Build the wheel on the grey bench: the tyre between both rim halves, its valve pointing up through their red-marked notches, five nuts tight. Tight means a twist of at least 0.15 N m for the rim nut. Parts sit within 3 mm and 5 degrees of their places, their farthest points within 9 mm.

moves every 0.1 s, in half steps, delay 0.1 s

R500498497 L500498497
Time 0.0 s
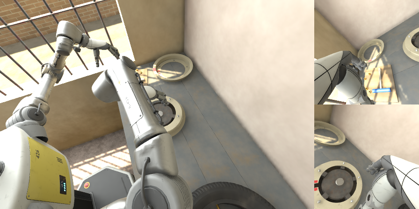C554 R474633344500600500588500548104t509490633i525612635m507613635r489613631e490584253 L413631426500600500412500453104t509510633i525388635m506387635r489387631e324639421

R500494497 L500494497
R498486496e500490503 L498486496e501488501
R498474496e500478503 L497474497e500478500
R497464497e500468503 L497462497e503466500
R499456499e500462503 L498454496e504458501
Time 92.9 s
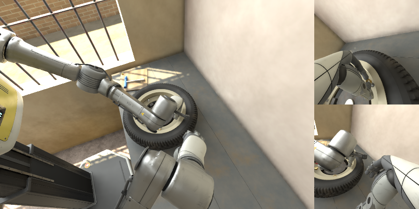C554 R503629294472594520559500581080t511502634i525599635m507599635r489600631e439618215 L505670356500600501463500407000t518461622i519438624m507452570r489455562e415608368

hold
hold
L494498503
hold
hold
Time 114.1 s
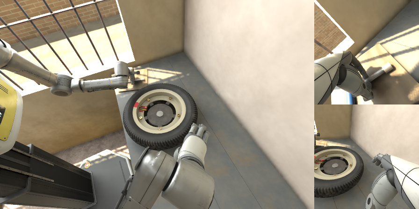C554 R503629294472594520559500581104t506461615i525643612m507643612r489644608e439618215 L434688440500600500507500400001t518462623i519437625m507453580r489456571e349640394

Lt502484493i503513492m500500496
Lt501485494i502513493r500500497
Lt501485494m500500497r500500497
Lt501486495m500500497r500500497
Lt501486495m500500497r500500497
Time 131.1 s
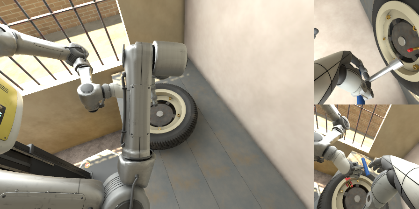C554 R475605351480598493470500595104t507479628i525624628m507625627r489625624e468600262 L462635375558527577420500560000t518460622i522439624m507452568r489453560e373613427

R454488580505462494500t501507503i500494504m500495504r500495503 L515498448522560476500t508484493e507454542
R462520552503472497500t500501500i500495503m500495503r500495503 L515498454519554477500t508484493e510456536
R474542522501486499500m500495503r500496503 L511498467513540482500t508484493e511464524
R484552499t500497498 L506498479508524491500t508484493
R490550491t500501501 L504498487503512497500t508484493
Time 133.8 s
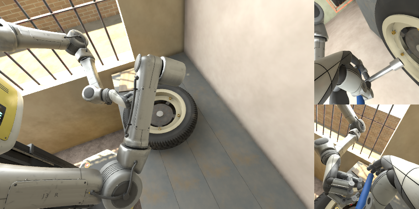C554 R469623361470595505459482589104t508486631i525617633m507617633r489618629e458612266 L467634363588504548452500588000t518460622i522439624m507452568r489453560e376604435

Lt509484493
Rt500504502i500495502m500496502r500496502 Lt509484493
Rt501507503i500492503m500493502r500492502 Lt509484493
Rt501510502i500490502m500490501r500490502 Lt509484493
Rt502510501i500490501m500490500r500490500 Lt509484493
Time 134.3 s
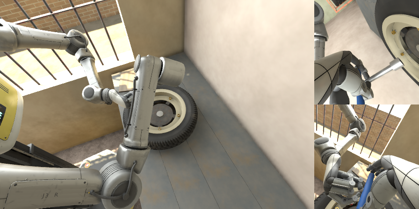C554 R469624361470595505459482589104t509490633i525611635m506612635r489612631e458612266 L467634363588504548452500588000t518460622i522439624m507452568r489453560e376604435

Rt501505500i500495500m500499500r500495500 Lt509484493
Rt499495499i500501500m500498501r500496500 Lt509484493
R499498499t499501501i500499501m500496501 Lt509484493
Rt499510502i500494502m500494501 Lt509484493
Rt499515502i500491501m500494500 Lt509484493
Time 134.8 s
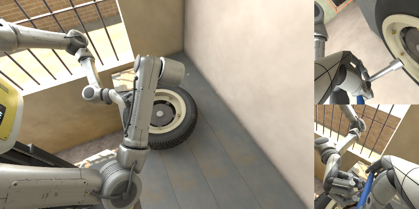C554 R469624361470595505459482589096t509493634i525602637m506609635r489603631e458612266 L467634363588504548452500588000t518460622i522439624m507452568r489453560e376604435

R498500496t499513502i500492500m500490500r500499500 Lt509484493
Rt499514503i500494499m500488500r500496500 Lt509484493
R498500496t499514503i500496499m500487500r500495500 Lt509484493
R498500496t499514502m500487500 L499496499t509484493
R498500496t499515502i500498500r500498500 Lt509484493
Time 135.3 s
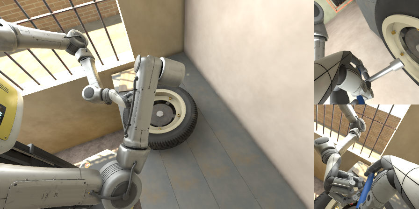C554 R469624361470595505459483589089t510496635i525592636m507610635r489598631e458612265 L467634363588504548452500588000t518460622i522439624m507452568r489453560e376604435

R498502496t499514502m500486500 Lt509484493
Rt499513502m500485500 Lt509484493
R497500497t499513502 Lt509484493
Rt498513502 Lt509484493
Rt498513502 Lt509485493
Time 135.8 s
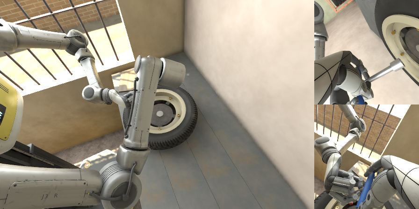C554 R469624360470595505459482589088t510496635i525590636m507610635r489597631e458612265 L467634363588504548452500588000t518459622i522439624m507452568r489453560e376604435

Rt498513502m500485501 Lt505491497i500510495
Rt498513502 L497496497t501499500i500501500
Rt498513502 Lt500501500i500499500
Rt498513502
Rt498513501 Lt500502500i500499500
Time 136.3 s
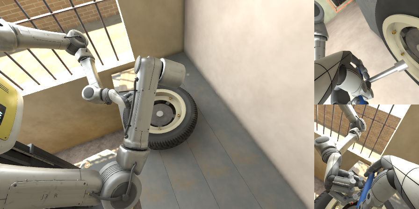C554 R469624360470595505459483589088t510496635i525590636m507610635r489597631e458612265 L467633363588504548452500588000t518460622i522437624m507452568r489453560e376604435

Rt498513501 Lt500502500i500499500
Rt498513501 L488500495t499505500i500496500
Rt498513502 L471498484t499508500i498491499m500501505r500502505
Rt498514502m500485500r500498500 L451498474499498501500t498511500i497489499m500502508r500503507
Rt498515502i500499500 L432498467496492507500m500502508r500502508e478530482
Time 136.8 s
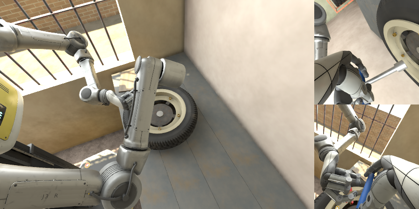C554 R469624360470595505459483589088t510495634i525590636m506609635r489596631e458612265 L459634359587506549451500587015t516471622i519426623m507454574r489456566e373607434

Rt498515502 L438500476487482520500i498497500m500500507r500501506e481538474
Rt498515502 L465506497473466535500r500500504e487542467
R502498491500500497500t498515502 L488512516464456545500i499500500e496540461
R510500474498500493500t498515501 L500514527459454547500r500500501e503532462
R517504453495498485500t498515501 L506514532454454544500m500500501e504526469
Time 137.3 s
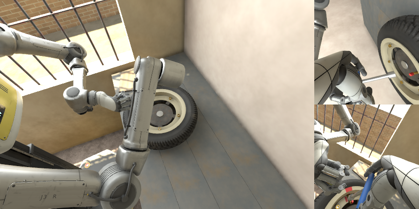C554 R470625358473596504458484590087t510496634i525589636m506609635r489596631e458612263 L452638362562545565427500569018t516474622i518425623m507453579r489456571e370616425

R524504433495496476500t498514501 L507512534448452539500e503522473
R527506421495496473500t497514502 L507512537445452533500
R529512418493496472500t497514502 L506514538444452528500
R524518433493496478500t497514502 L506516541441452522500
R513530460495498487500t497514502 L506516544440454518500
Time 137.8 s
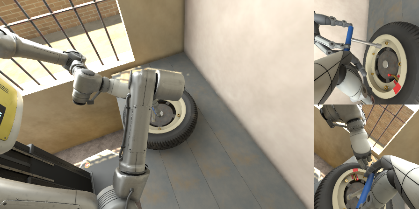C554 R479629337496600498453500589087t510496634i525589636m506609635r489595631e459611247 L452645372511591541403500526018t516474622i518425623m507453580r489456571e366622420

R504536484498498493500t497514501 L503518547438454511500
R500532497t497514501 L502520548438452505500
R497522500t497514501 L499522548438454500500
Rt497514502 L496522545437454494500
Rt497514502 L495524544439454490500
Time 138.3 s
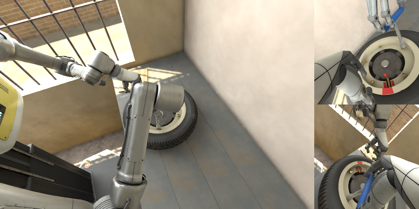C554 R479636336498600498453501588087t510496634i525589636m506609635r489595631e456613244 L453651382503598483402499482018t516474622i518425623m507453580r489456571e350629417

Rt497514502 L495524544440454483500e416528464
Rt497514501 L492526544442452477500
Rt497514501 L490530543444452473500
Rt497514501 L490532537448454468500
Rt496514502 L490534534453456465500
